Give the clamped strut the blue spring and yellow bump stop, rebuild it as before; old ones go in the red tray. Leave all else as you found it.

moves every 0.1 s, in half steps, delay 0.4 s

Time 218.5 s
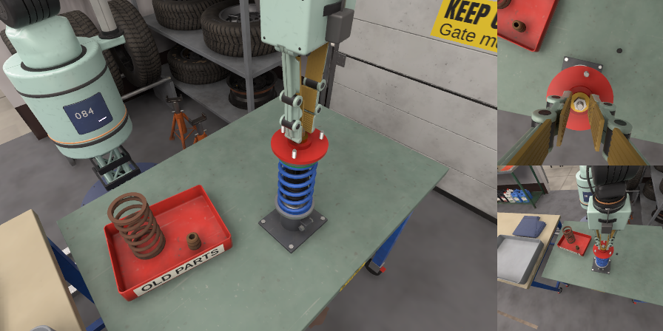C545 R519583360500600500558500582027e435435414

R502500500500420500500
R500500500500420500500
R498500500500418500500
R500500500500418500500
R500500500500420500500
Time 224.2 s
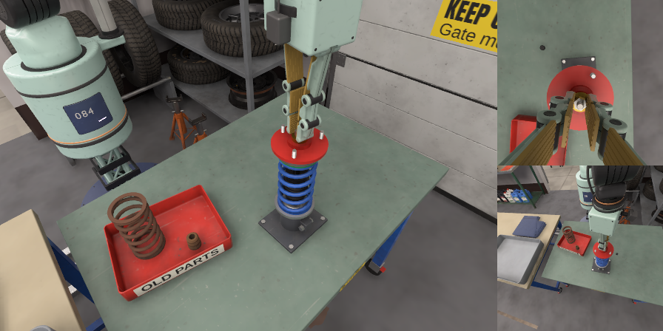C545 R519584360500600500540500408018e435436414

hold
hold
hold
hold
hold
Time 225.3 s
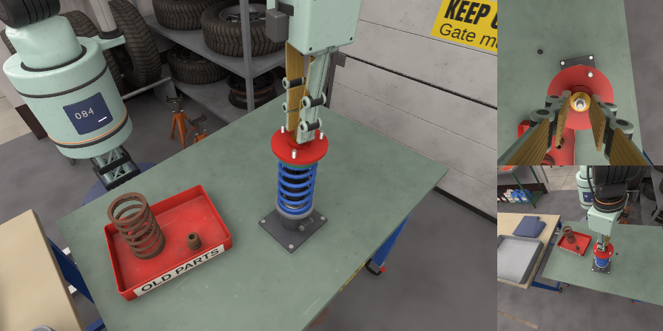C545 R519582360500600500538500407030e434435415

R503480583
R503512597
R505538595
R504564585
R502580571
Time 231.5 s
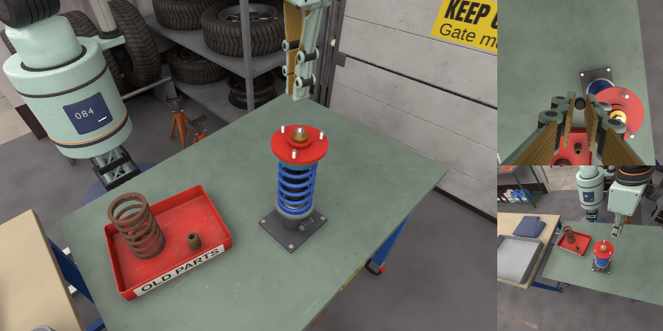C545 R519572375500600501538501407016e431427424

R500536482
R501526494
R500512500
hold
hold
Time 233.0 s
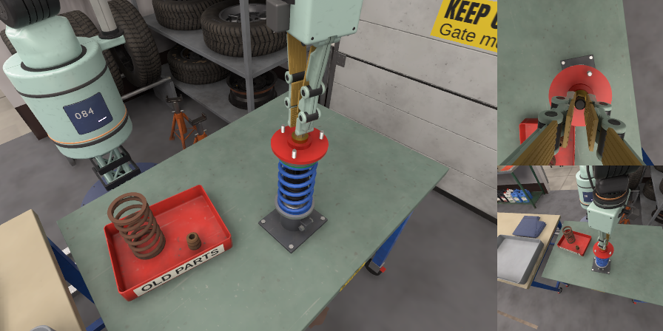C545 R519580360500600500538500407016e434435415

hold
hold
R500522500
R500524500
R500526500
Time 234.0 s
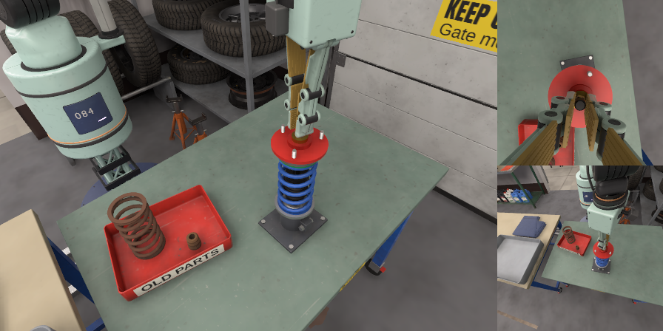C545 R519581360500600500538500407016e434435415

R500516500
R500508500
R500502500
R500498500
R500496500
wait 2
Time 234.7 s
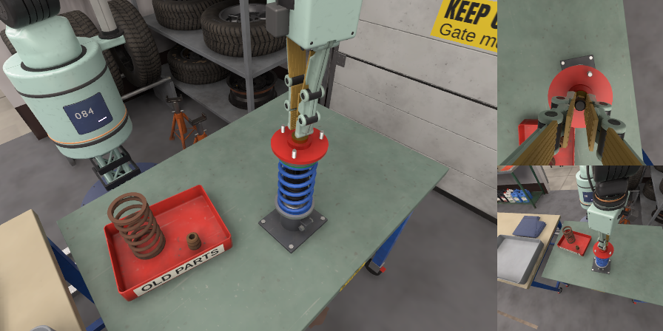C545 R519581360500600500538500407016e434435415

R500500500
hold
hold
hold
R500500500500500500514
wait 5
R500496500
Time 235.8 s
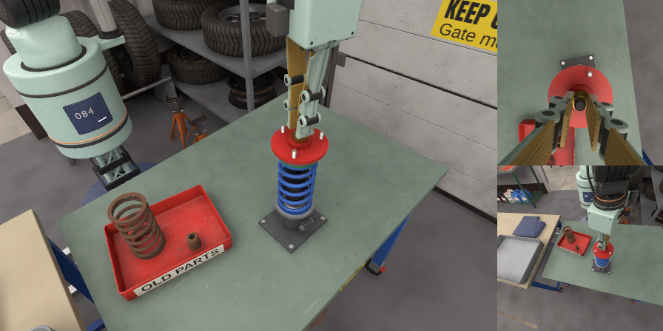C545 R519581360500600500538500407030e434435415

R500484500
R500468500
R498448500
R495432506
R488418515
R479416526500500500540
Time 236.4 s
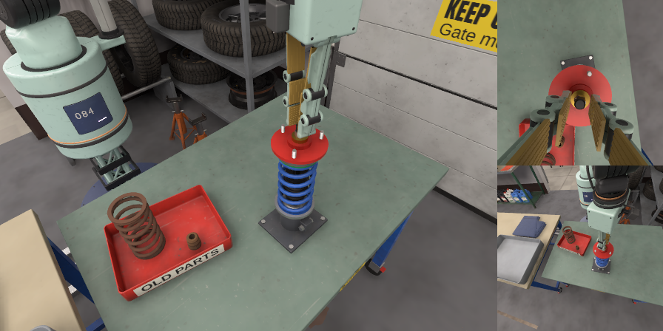C545 R519578360500600500538500407030e433434416

R468428537
R463444544
R465462540
R470476533
R479488522
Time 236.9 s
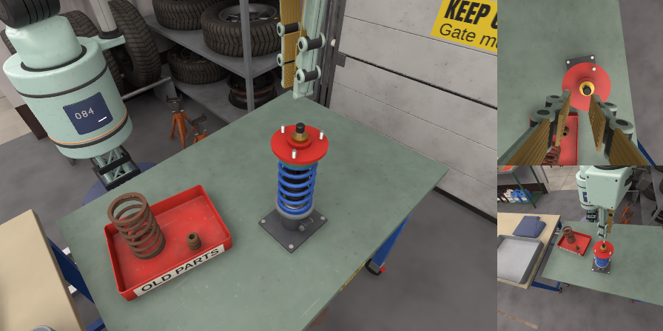C545 R514557365501600499538499408036e423423423

R488494513
hold
hold
hold
hold
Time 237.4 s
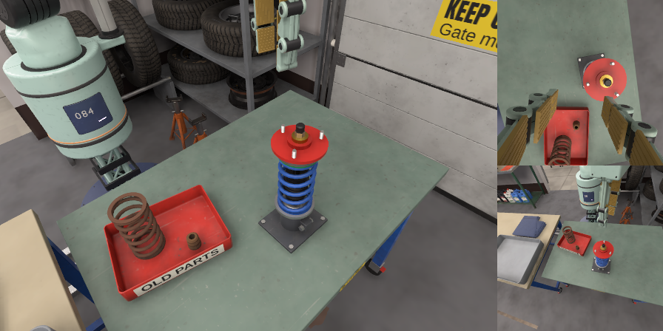C545 R507551373501600499538499407070e416415430

hold
hold
hold
hold
hold
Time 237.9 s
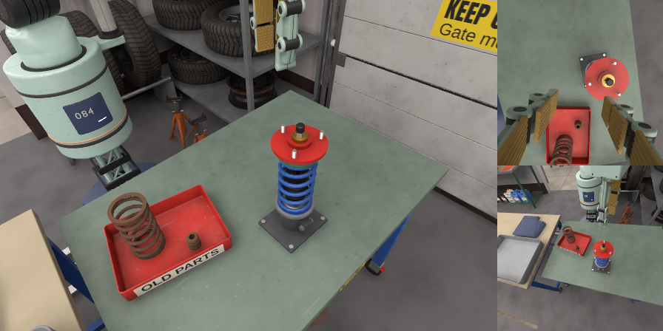C545 R507551373500600500538500407070e416416429

hold
hold
hold
hold
hold
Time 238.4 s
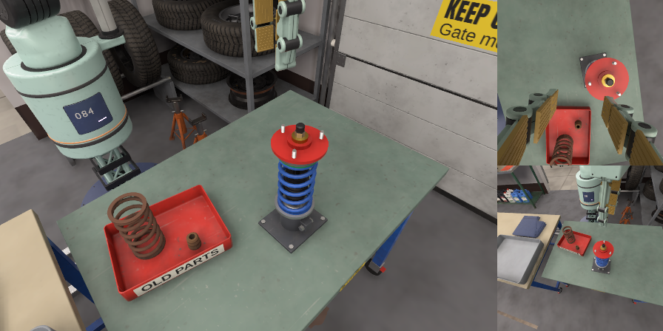C545 R507551373500600500538500407070e416416429

done
